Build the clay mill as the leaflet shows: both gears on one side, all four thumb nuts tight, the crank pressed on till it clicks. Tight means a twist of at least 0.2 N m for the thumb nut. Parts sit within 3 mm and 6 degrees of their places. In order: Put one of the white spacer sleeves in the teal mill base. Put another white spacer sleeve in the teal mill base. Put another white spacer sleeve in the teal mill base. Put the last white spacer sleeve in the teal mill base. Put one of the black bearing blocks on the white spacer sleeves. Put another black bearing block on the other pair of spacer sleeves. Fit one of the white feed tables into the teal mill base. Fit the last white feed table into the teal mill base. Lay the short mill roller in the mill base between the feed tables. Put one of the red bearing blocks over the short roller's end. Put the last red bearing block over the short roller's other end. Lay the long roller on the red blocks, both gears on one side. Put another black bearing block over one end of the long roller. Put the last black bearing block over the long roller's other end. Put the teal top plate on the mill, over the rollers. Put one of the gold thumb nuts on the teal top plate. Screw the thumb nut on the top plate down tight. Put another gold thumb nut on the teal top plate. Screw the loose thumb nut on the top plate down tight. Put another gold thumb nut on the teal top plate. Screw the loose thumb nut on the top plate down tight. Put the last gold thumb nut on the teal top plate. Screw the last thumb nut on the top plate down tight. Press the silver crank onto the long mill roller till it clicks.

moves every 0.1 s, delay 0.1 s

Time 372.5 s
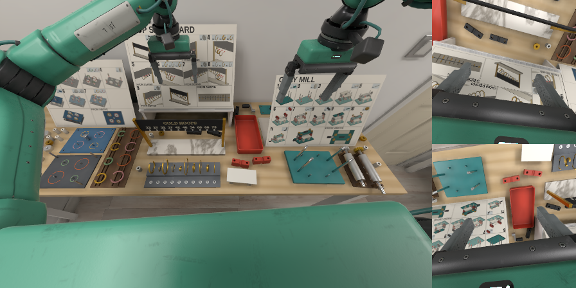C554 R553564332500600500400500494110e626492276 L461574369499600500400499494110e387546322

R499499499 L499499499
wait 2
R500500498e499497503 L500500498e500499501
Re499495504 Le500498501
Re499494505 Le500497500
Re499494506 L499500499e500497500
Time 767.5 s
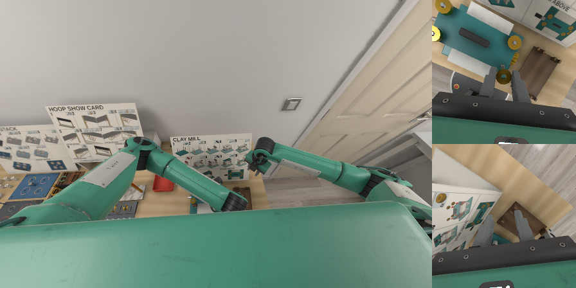C554 R544677331500600500574500433037e625614287 L503675296489594533595500531026e428610318

L499499499
R498499499 L497499500
hold
hold
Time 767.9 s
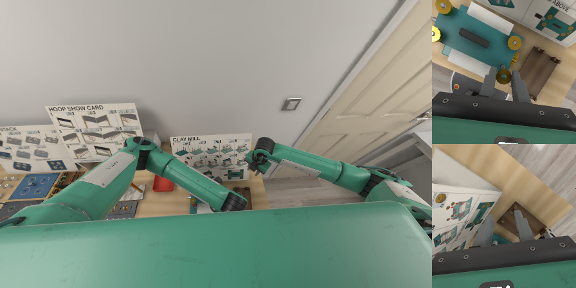C554 R543677331500600500574500433037e625614287 L503675296489594533595500531026e427610318

hold
hold
R508486503
R516473507
R519468510
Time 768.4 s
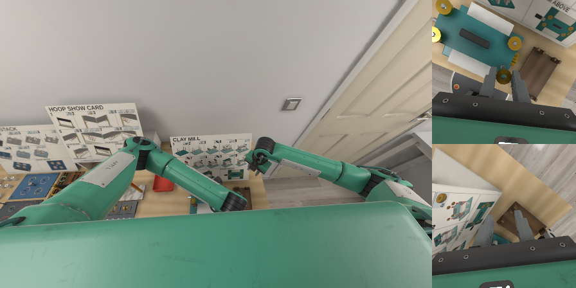C554 R546674332500600500574500433037e628611287 L503675296489594533595500531026e427610318

R517473508
R510484504
R503493501
hold
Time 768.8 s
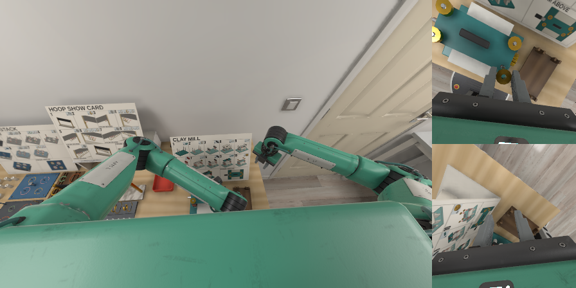C554 R552665335500600500574500433037e631606287 L503675296489594533595500531026e427610318

hold
hold
hold
B500504499
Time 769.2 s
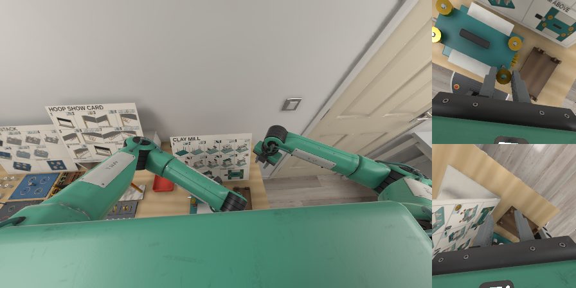C554 R552665335500600500574500433037e631606287 L503675296489594533595500531026e427610318

B501516498
B502531497
B502537496
B501532497
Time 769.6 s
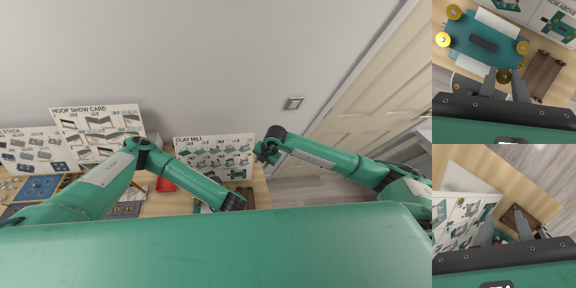C554 R550665335500600500574500433037e629607288 L501675296489594533595500531026e425610318

B501518499
hold
hold
hold
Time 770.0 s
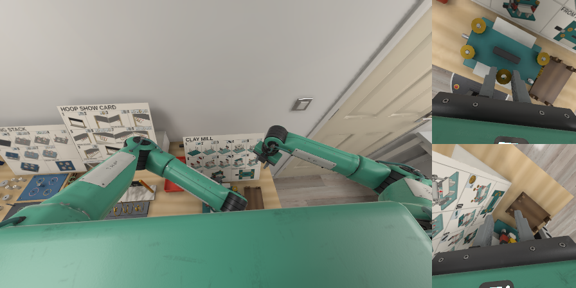C554 R552665335500600500574500433037e630606287 L503675296489594533595500531026e426610318

hold
hold
hold
hold
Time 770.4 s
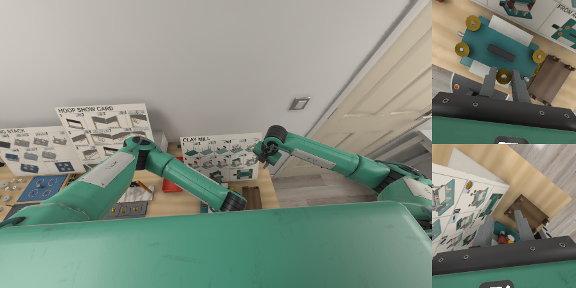C554 R552665335500600500574500433037e631606287 L503675296489594533595500531026e427610318

hold
R502500499
hold
L501499499501497500500
